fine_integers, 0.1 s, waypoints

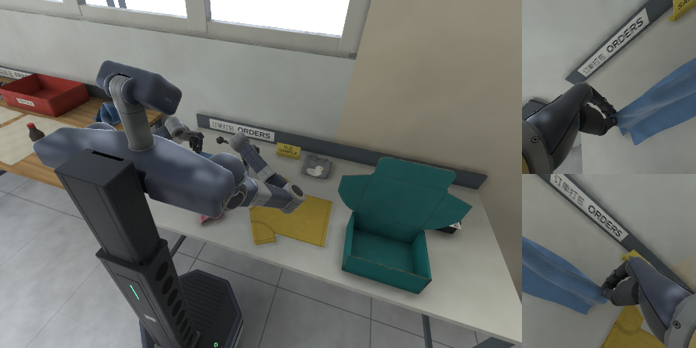R 519 -106 111, 5 0 -100, 100 0 5, 0, tips 17 41 125, 20 53 126, 8 49 126, -12 47 121, -28 49 109. L 519 156 108, 5 0 -100, -100 1 -5, 0, tips 17 -36 125, 22 -51 126, 8 -50 126, -13 -47 122, -28 -49 109. Base. Camera -417 -473 923, 72 22 -66, 33 -94 4
51911,-10596,11074,21945,21978,509,0,1680,4107,12467,2040,5301,12585,783,4946,12619,-1242,4665,12117,-2805,4895,10932,51888,15638,10810,-21906,22063,-500,0,1681,-3592,12464,2178,-5093,12587,826,-4972,12599,-1277,-4737,12180,-2758,-4869,10917,0,0,0

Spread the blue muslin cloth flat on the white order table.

54333,-10629,8871,22135,22174,28,0,1925,7363,10810,1971,3485,11783,540,3855,12011,-1240,4649,12109,-2792,4968,10931,54274,15718,8667,-22192,22259,-52,0,1854,-6802,10914,1903,-3338,11725,477,-3978,12066,-1277,-4731,12181,-2753,-4958,10928,66,-20,3
